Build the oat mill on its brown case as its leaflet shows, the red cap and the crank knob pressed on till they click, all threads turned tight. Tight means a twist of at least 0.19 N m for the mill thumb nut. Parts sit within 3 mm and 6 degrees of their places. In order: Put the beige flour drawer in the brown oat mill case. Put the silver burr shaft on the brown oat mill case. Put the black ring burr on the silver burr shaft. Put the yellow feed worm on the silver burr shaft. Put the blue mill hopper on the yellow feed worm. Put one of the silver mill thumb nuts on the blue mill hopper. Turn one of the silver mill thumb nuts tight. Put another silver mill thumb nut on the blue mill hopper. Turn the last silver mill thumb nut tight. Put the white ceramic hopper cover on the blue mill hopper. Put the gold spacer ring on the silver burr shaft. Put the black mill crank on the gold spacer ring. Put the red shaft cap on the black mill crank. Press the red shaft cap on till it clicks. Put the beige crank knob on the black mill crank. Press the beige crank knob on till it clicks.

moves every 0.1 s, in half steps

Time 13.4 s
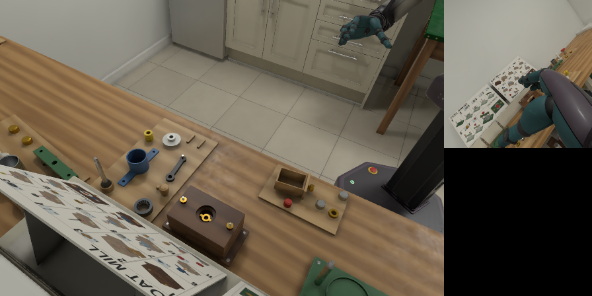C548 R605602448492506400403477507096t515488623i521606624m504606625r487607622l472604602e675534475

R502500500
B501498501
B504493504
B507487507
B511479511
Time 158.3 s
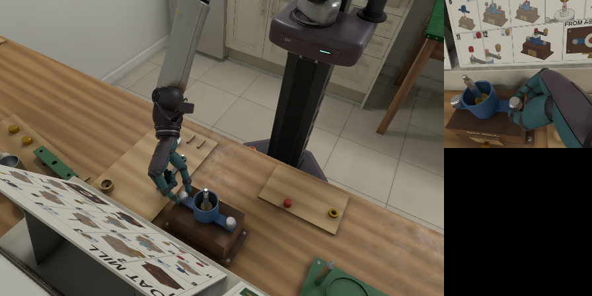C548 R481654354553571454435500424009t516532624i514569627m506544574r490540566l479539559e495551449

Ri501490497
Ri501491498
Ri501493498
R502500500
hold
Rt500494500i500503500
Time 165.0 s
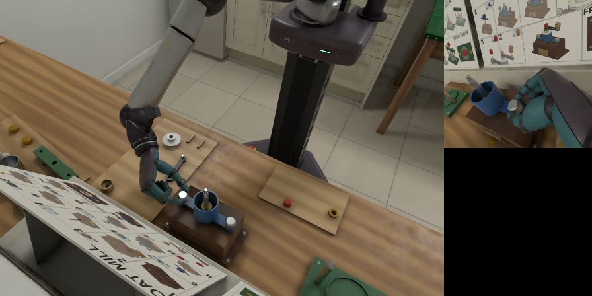C548 R481655352580550467461500408009t515529624i516563625m507544573r490540564l478539558e494573443

R502496502500502500500t504535484i507465481m500500497r500500497
R504496504498518500500t504535484i507464481m500500497r500500497l501501498
R503496506498536500500m500500497r500500497l501500498
R505498509500552500500t505535484m500500497r500500497l500500498e476450568
R505498509500558502500m500500497r500500497l500500498
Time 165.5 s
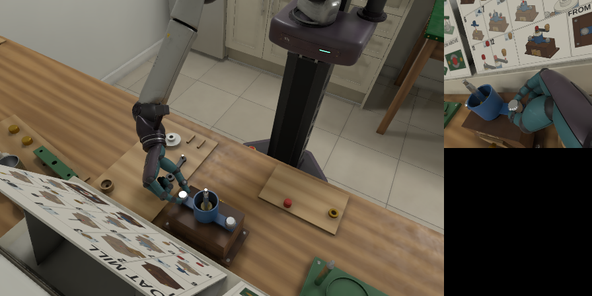C548 R481655352574549454448500415009t515530624i515562625m507544569r490540561l479540555e492568448

R507498509500558502500
R507498509500558500500m500500497r500501498l500501498
R507498509502552500500
R509496507502546498500m500500497r500501498l500501498
R511496505500542498500
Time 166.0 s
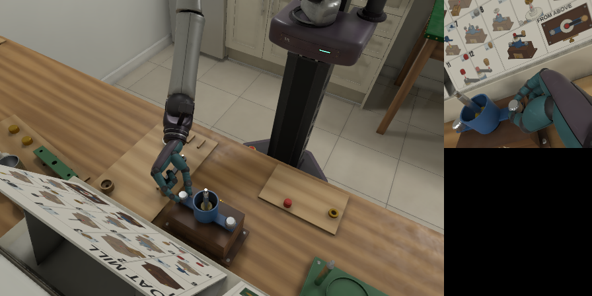C548 R481655352549550429418500443008t514530624i515562625m507544564r491541557l478541552e487569467

R511498505500544500500e509470471
R510498505500548500500m500501499r499501499l500501499e524440426
R506500505502542502500e524446428
R504500504
Rt509532485r500502500
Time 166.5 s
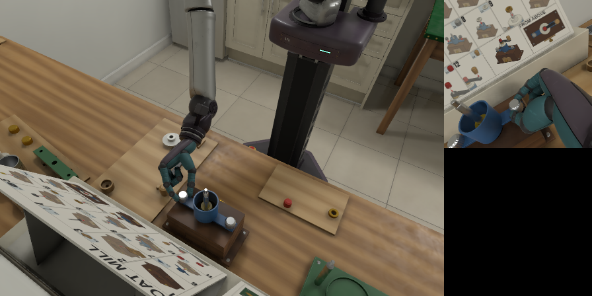C548 R482655352530550419406501466008t512531623i515564626m507545563r490542556l478542551e489562460

hold
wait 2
Rt504521493i504476491
Rt501504499i501496499
Rt500498500i500502500
Rt500496500i500503500
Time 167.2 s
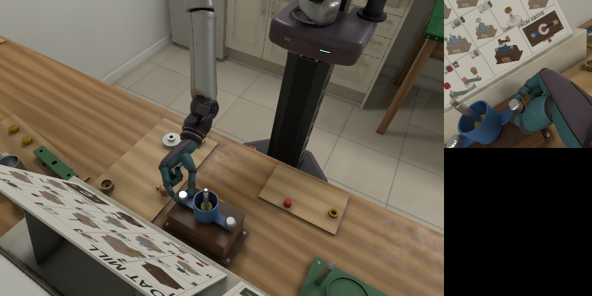C548 R482655352529550418406500467011t513530623i515566626m507545563r490543556l478542551e489562459

Rt500496500i499503500
Ri500502500
R500498500500494500500t501498500m500499502r500499502l500499501
R498496498500478500500t501499501m500498506r500498504l500498504
R496496498498464500500t501499501i500500499m500498507r500500504l501497504
